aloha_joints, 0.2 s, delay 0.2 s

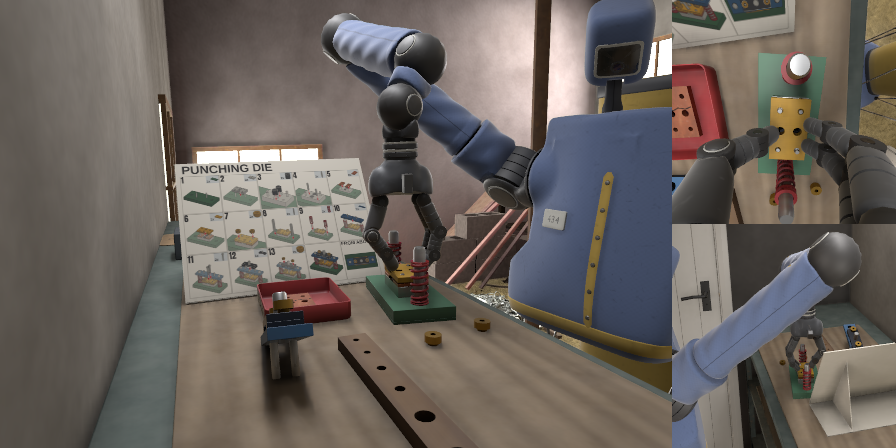R joints 135 25 -112 125 -65 33 28, 564 -36 90, -1 0 -100, -95 31 1, 30, tips 0 -18 177, 15 35 178, -15 34 178. Torso joints 457. Camera 1019 637 281, -43 -89 -15, -90 44 -3
[2.362, 0.444, -1.949, 2.187, -1.139, 0.569, 0.481, 0.20, 0.000, -0.018, 0.177, 0.015, 0.035, 0.178, -0.015, 0.034, 0.178, 0.457]

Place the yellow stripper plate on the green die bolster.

[2.344, 0.444, -1.953, 2.192, -1.134, 0.550, 0.485, 0.10, 0.000, 0.012, 0.161, 0.015, 0.009, 0.170, -0.015, 0.008, 0.170, 0.457]
